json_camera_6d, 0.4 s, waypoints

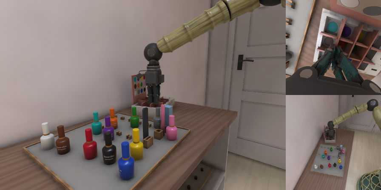R 55 30 760, 3 98 22, 45 -21 87, 3. Camera 256, -3 -98 -21
{"arm": {"position": [0.055, 0.030, 0.760], "rotation": [-0.893, -0.068, 0.445, 0.449, -0.209, 0.869], "gripper": 0.003}}

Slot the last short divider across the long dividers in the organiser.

{"arm": {"position": [0.055, 0.033, 0.762], "rotation": [-0.893, -0.070, 0.444, 0.449, -0.209, 0.869], "gripper": 0.000}}
